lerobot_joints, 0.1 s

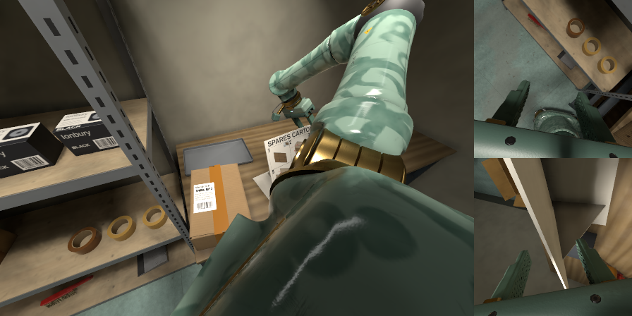R joints 8 118 -50 94 129 -100 -49, 120 -682 257, -62 -20 -76, 75 -43 -50, 60. L joints 113 56 -89 126 120 -108 105, 429 222 392, 43 0 -91, 0 -100 0, 60. Torso joints 444. Base. Head -58 45. Camera 77 -69 624, 37 -60 -71, -85 -53 0
{"right_j1.pos": 7.7, "right_j2.pos": 117.7, "right_j3.pos": -50.0, "right_j4.pos": 93.9, "right_j5.pos": 128.9, "right_j6.pos": -99.8, "right_j7.pos": -49.1, "right_grip.pos": 55, "left_j1.pos": 112.9, "left_j2.pos": 55.8, "left_j3.pos": -88.9, "left_j4.pos": 126.2, "left_j5.pos": 120.4, "left_j6.pos": -108.3, "left_j7.pos": 104.8, "left_grip.pos": 55, "t1.pos": 444.4, "forward.pos": 0.0, "left.pos": 0.0, "turn_left.pos": 0.0, "pan.pos": -58.0, "tilt.pos": 45.0}

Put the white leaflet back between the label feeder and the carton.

{"right_j1.pos": 5.2, "right_j2.pos": 119.3, "right_j3.pos": -44.4, "right_j4.pos": 93.2, "right_j5.pos": 133.3, "right_j6.pos": -104.4, "right_j7.pos": -47.6, "right_grip.pos": 55, "left_j1.pos": 112.9, "left_j2.pos": 55.8, "left_j3.pos": -88.9, "left_j4.pos": 126.2, "left_j5.pos": 120.4, "left_j6.pos": -108.3, "left_j7.pos": 104.8, "left_grip.pos": 55, "t1.pos": 444.4, "forward.pos": 0.1, "left.pos": 0.2, "turn_left.pos": 0.0, "pan.pos": -57.8, "tilt.pos": 45.0}
